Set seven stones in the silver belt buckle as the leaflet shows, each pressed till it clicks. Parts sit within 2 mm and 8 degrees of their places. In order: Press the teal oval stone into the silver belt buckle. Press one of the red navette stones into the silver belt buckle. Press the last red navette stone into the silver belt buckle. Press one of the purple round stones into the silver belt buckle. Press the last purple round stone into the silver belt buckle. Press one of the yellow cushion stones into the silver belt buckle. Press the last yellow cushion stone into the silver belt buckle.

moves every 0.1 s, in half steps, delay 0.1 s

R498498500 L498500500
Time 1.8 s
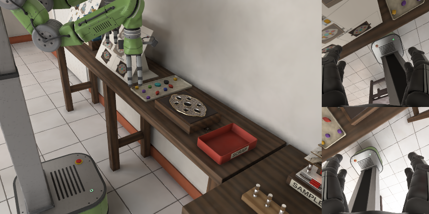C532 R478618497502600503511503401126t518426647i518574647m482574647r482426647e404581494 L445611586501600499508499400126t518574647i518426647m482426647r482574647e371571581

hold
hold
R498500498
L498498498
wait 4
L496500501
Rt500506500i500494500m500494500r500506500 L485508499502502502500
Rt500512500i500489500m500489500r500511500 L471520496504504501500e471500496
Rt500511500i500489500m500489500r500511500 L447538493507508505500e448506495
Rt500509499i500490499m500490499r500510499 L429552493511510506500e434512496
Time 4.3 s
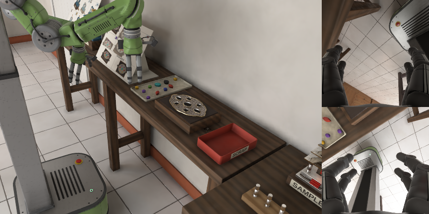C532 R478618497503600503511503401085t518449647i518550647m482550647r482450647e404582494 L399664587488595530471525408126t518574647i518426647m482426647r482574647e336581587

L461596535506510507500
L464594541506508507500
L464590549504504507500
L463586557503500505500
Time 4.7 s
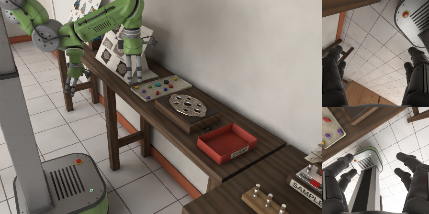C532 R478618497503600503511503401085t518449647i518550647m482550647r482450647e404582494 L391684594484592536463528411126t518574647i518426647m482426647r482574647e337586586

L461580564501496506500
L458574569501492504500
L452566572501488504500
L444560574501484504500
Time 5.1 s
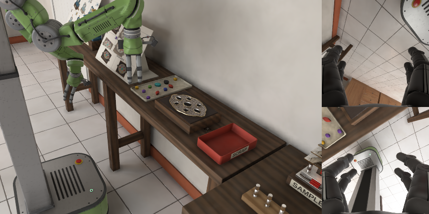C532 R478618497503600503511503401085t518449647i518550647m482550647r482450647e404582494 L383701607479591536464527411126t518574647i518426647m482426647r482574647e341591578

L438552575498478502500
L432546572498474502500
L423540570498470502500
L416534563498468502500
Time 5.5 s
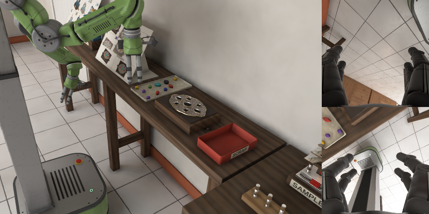C532 R478618497503600503511503401085t518449647i518550647m482550647r482450647e404582494 L370713622472591530477524406126t518574647i518426647m482426647r482574647e353595573

L409526553498464500500
L407520543498462500500
L406514531498462502500
L410508520498462502500
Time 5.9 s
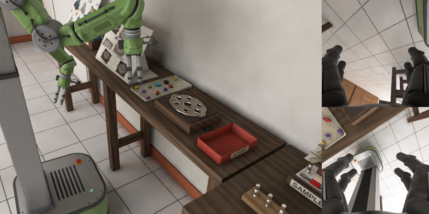C532 R478618497503600503511503401085t518449647i518550647m482550647r482450647e404582494 L352720632466592520501521402126t518574647i518426647m482426647r482574647e362597581

L414504509498462500500
L416500500498460500500
L420498489498460500500
L425496484498460500500
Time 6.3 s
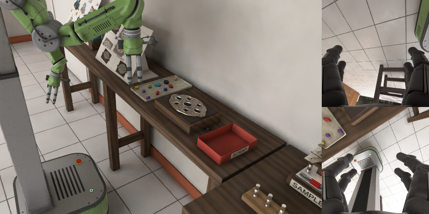C532 R478618497503600503511503401085t518449647i518550647m482550647r482450647e404582494 L334722634463593508528520406126t518574647i518426647m482426647r482574647e360597591

L431494476498462498500
L436492471500462498500
L448492468500466500500
L461492470500470500500
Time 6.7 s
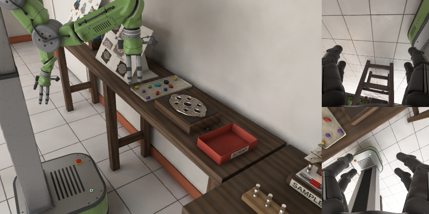C532 R478618497503600503511503401085t518449647i518550647m482550647r482450647e404582494 L320722629465593498552518417126t518574647i518426647m482426647r482574647e356596595

L472492473498478500500
L479494480498484500500
L488496490
hold
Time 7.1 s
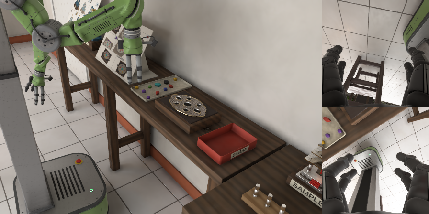C532 R478618497503600503511503401085t518449647i518550647m482550647r482450647e404582494 L314721623466594492566517426126t518574647i518426647m482426647r482574647e354595594

hold
hold
hold
Re502506500 L500498500500498500500
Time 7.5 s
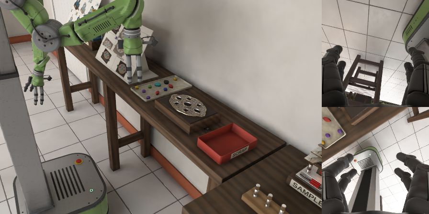C532 R478618497503600503511503401085t518449647i518550647m482550647r482450647e404582494 L313720623466594491566517427126t518574647i518426647m482426647r482574647e354595594

hold
Re504512499 Le500498500
hold
hold
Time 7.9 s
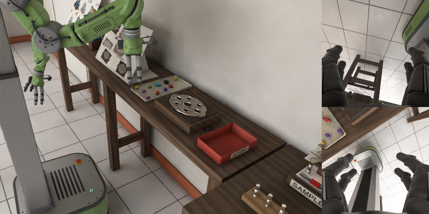C532 R478618497503600503511503401085t518449647i518550647m482550647r482450647e405583494 L313720623466594491567517428126t518574647i518426647m482426647r482574647e354596594

hold
B500498500
B503490503
B506477506
B510463510
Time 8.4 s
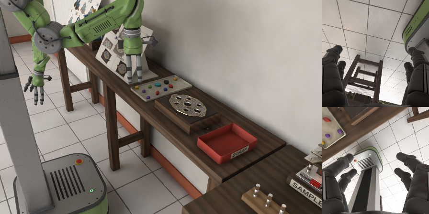C532 R478617497503600503511503401085t518449647i518550647m482550647r482450647e406583493 L314721622466594490567517428126t518574647i518426647m482426647r482574647e354595593

B513453512
L507494492 B516445514
B516443515
B515445515
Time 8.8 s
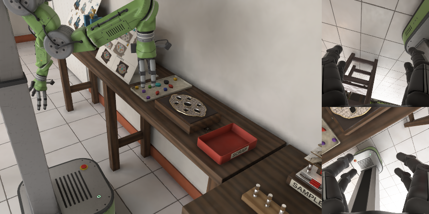C532 R493618486503600503515503401085t518449647i518550647m482550647r482450647e421583481 L324720606467594489570517430126t518574647i518426647m482426647r482574647e366596579

B513452513
B510463510
B506476506
hold
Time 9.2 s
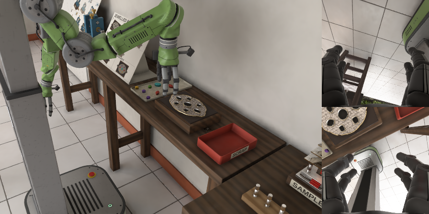C532 R510618476502600504518503402085t518449647i518550647m482550647r482450647e437583468 L337720589466593488572518433126t518574647i518426647m482426647r482574647e378595564

hold
hold
hold
hold
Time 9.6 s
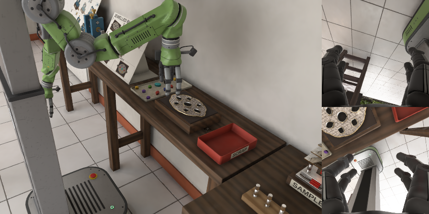C532 R511617476502600503519503402085t518449647i518550647m482550647r482450647e438583466 L337720588467594488572517433126t518574647i518426647m482426647r482574647e379595563

hold
hold
hold
hold
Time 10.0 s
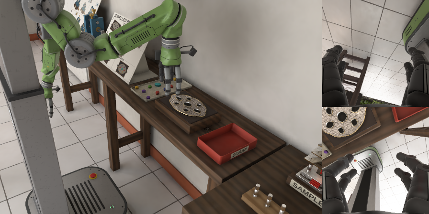C532 R511618475502600503519503402085t518449647i518550647m482550647r482450647e439583466 L337720588467594488572517433126t518574647i518426647m482426647r482574647e380595563

hold
hold
R500502498498500500500
R501506494494502501500
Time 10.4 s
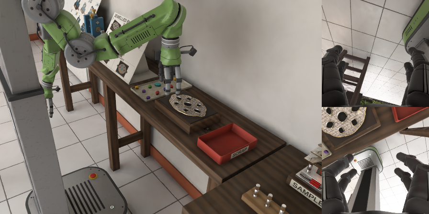C532 R511617475502600503519503402085t518449647i518550647m482550647r482450647e439583466 L337720588467594488572517433126t518574647i518426647m482426647r482574647e380595563

R500510490490504500500
R499514486484508501500
R499518484478508501500
R500518480473510498500
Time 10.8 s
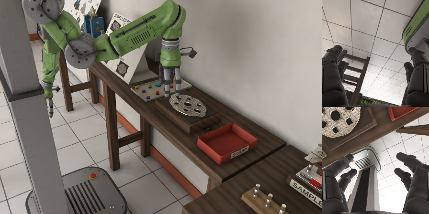C532 R511620473502600496516496401085t518449647i518550647m482550647r482450647e439584466 L337720588467594488572517433126t518574647i518426647m482426647r482574647e380595563

R501518475467512497500
R502516471460512494500
R505514468455512489500
R509506467451510482500
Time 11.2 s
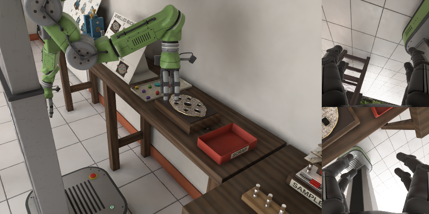C532 R511623468502596473508473404085t518449647i518550647m482550647r482450647e439585466 L337720588467594488572517433126t518574647i518426647m482426647r482574647e380595563

R514496470445508475500
R520482477442504468500
R526468486442500457500
R533452501441494447500
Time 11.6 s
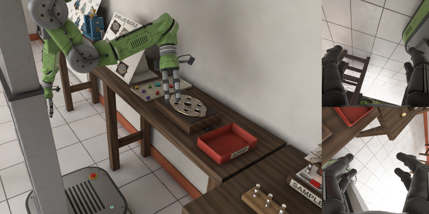C532 R514622461515578439494439421085t518449647i518550647m482550647r482450647e438587464 L337720588467594488572517433126t518574647i518426647m482426647r482574647e380595563

R537436521442486439500
R536418545442474429500e500506490
R534404572441458419500e496504480
R524398601443440416500
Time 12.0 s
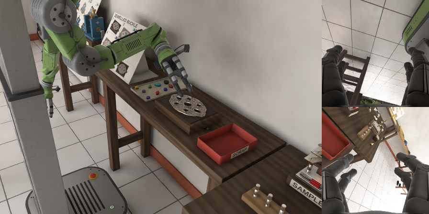C532 R523608464546533418468420450085t518449647i518550647m482550647r482450647e439589463 L337720588467594488572517433126t518574647i518426647m482426647r482574647e380595563

R505404634445422418500
R476420671450404423500
R438448706452388431500
R394482728455374442500
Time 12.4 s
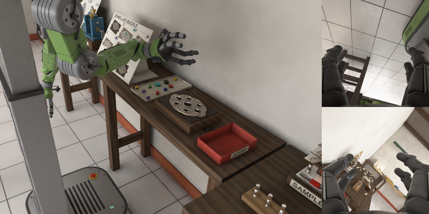C532 R525586493582468453446429455085t518449647i518550647m482550647r482450647e437591456 L337720588467594488572517433126t518574647i518426647m482426647r482574647e379595563

R368516719459374460500
R390530680468392482500
R441524636478416503500
R481516609486434519500
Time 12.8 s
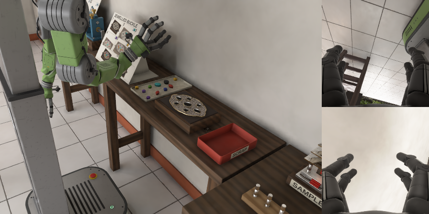C532 R501585539573441535472428437085t518449647i518550647m482550647r482450647e438591449 L337720588467594488572517433126t518574647i518426647m482426647r482574647e380595563

R497516597486444530500
R498524586485450536500
R498532576484454540500e493500504
R496538566481458545500e492500502
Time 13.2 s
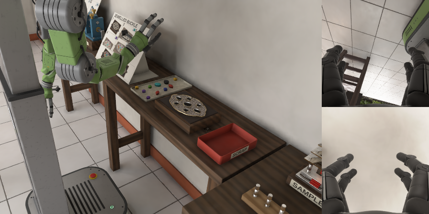C532 R498590562560457568512421440085t518449647i518550647m482550647r482450647e437590451 L337720588467594488572517433126t518574647i518426647m482426647r482574647e379595563

R496542556480464549500e495498503
R495546544479470552500
R493550534477474554500
R494550522477480554500
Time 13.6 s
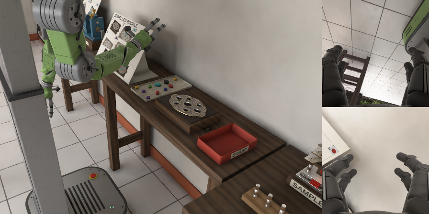C532 R496600575549486586552425458085t518449647i518550647m482550647r482450647e437591452 L337720588467594488572517433126t518574647i518426647m482426647r482574647e380596563

R494550511477486554500e497494507
R494552501475490553500e498492509
R496552491472496549500e498494509
R495546485473500547500e500498508
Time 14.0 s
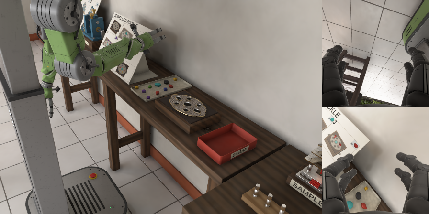C532 R494612578538518591580445477085t518449647i518550647m482550647r482450647e436590453 L337720588467594488572517433126t518574647i518426647m482426647r482574647e380595563

R497544476473504545500e500498508
R496540472472508543500e500498508
R497536466474510538500
R498532464475512534500
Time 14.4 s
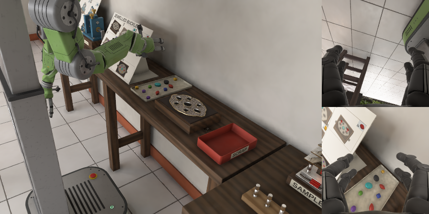C532 R493622574530545584594470483085t518449647i518550647m482550647r482450647e436589455 L337720588467594488572517433126t518574647i518426647m482426647r482574647e379595563

R500530461476512530500
R502526461477514525500e502498508
R502520461478514523500e501502506
R502514461480514521500e501500506
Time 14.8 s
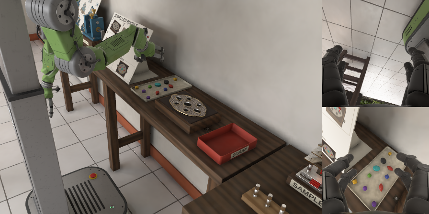C532 R492629566525565572597488477085t518449647i518550647m482550647r482450647e436588456 L337720588467594488572517433126t518574647i518426647m482426647r482574647e380595563

R503512465481512518500e501498506
R501510467483512514500e503498505
R502508471486512511500e503498505
R501506475488510509500e501498504
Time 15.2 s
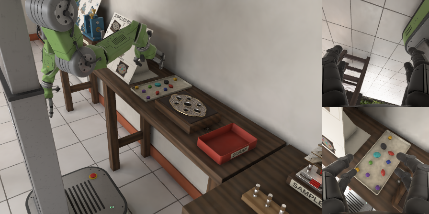C532 R493632558522577561595497469085t518449647i518550647m482550647r482450647e436588457 L337720588467594488572517433126t518574647i518426647m482426647r482574647e380595563

R502504481491506506500
R501502485495504505500
R502502489497504503500
hold
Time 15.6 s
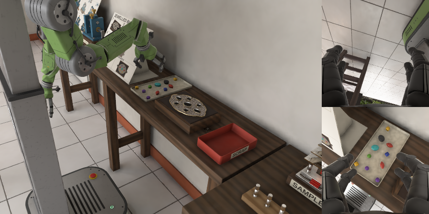C532 R493633554521581554593500464085t518449647i518550647m482550647r482450647e436587457 L337720588467594488572517433126t518574647i518426647m482426647r482574647e380595563

hold
hold
R504506507500496500500t500506500i500495500m500495500r500505500
R508516519498490500500t500511495i500490495m500490495r500510495
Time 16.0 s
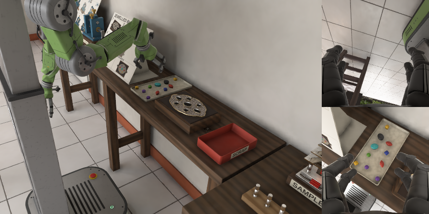C532 R493634554521582553593500463085t518449647i518550647m482550647r482450647e436587457 L337720588467594488572517433126t518574647i518426647m482426647r482574647e380595563

R518530535498482500500t500512492i500489492m500489492r500511492
R525544550498474500500t500508492i500488487m500488487r500512487
R531552559498470502500t500507491i500488488m500488488r500512488
R532556565498468502500t500510491i500490492m500490492r500510492
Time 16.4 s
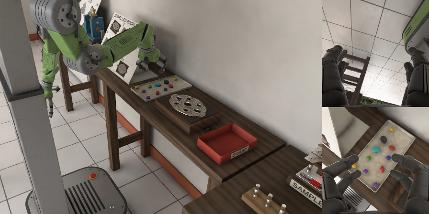C532 R496640561514583554597500475059t518462640i518537639m482537639r482463639e441589465 L337720588467594488572517433126t518574647i518426647m482426647r482574647e380595563

R527556568498470500500i500497496m500497496r500503496
R521554569498472498500i500498499m500498499r500502499
R509550559498478498500t500501503i500496498m500496498r500504498
R500546547498486500500t500500505i500487495m500487495r500513495
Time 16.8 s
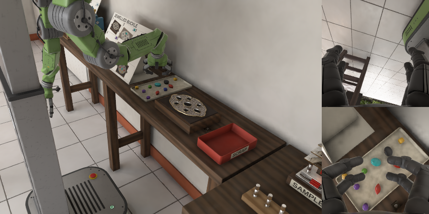C532 R501652575502584555600500496041t518472631i518529631m482529631r482471631e453590480 L337720588467594488572517433126t518574647i518426647m482426647r482574647e380595563

R495538526t500495503i500499500m500499500r500501500
R496526509t500503496i500502501m500502501r500498501
Rt500510492i500497499m500497499r500503499
Rt500502496i500503501m500503501r500497501
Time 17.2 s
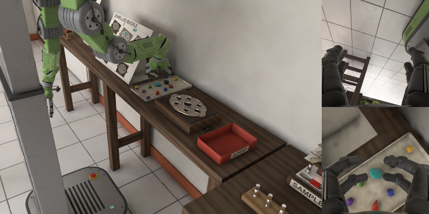C532 R501660582498584554600501503038t518470634i518524629m482524629r482476629e458589488 L337720588467594488572517433126t518574647i518426647m482426647r482574647e380595563

R499500496t500498499
Rt500496501
Rt500499501
hold
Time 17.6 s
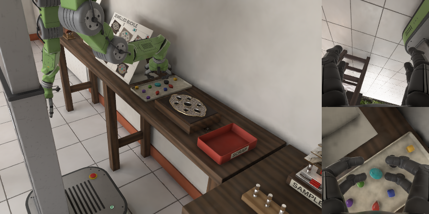C532 R501660582498584554600500503038t518473630i518526630m482526630r482474630e458589488 L337720588467594488572517433126t518574647i518426647m482426647r482574647e380595563

hold
R499498496
hold
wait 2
R500506498
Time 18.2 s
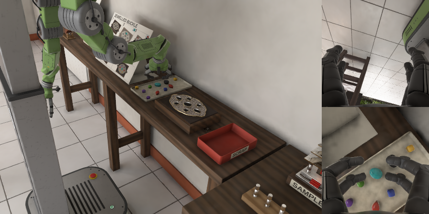C532 R501660582498584554600500503038t518473631i518527630m482527630r482473630e458589487 L337720588467594488572517433126t518574647i518426647m482426647r482574647e380595563

R500516498500500498500
R500526498
R500532498
R500528498
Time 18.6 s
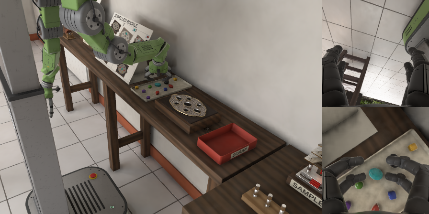C532 R501665582499585553600500503038t518473631i518527630m482527630r482473630e458590488 L337720588467594488572517433126t518574647i518426647m482426647r482574647e380595563

R500518498
R500508498
hold
R499500496
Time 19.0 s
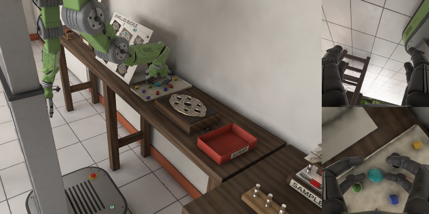C532 R501668582499584554600500503038t518473631i518527630m482527630r482473630e459590489 L337720588467594488572517433126t518574647i518426647m482426647r482574647e380595563

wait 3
Rt500507500i500495500m500495500r500505500
hold
Ri500495500m500495500r500505500
Ri500495500m500495500r500505500
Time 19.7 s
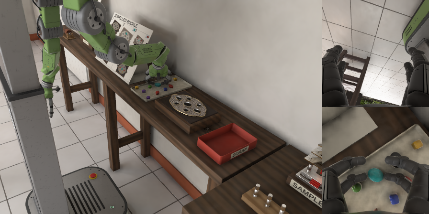C532 R501668582499584554600500503030t518478631i518524630m482524630r482476630e459590489 L337720588467594488572517433126t518574647i518426647m482426647r482574647e380595563

Rt500501500i500496500m500496500r500504500
Rt500501500m500500501r500500501
Rt500498500i500499500m500498499r500502499
Rt500500499i500497499m500495498r500505498
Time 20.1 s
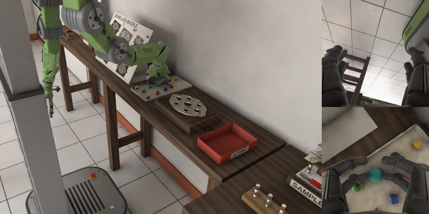C532 R501668582499584553600499503023t518479631i518519630m482522631r482478631e459590489 L337720588467594488572517433126t518574647i518426647m482426647r482574647e380595563

Rt500502498i500494497m500492496r500508496
Rt500504498i500493497m500490496r500510496
hold
Ri500498499
R500496498
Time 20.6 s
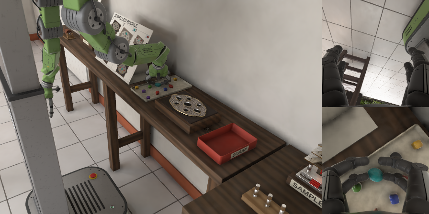C532 R501668582499584553600500503013t518483629i518512627m482522631r482478631e459590489 L337720588467594488572517433126t518574647i518426647m482426647r482574647e380595563

R500492498
R500482498m500491496r500509496
R500470498t500499500i500501500
R500462498i500501501m500492496r500508496
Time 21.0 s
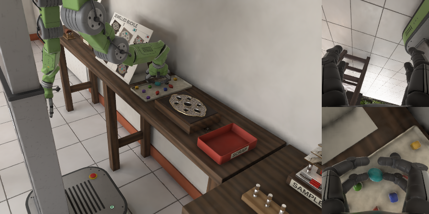C532 R501666582499584554600499503013t518483629i518512627m482522631r482478631e459590489 L337720588467594488572517433126t518574647i518426647m482426647r482574647e380595563

R500458498t500499502i500506503m500496499r500504499
R500462498m500495499r500505499
R500472498
R500484498i500502501m500494498r500506498
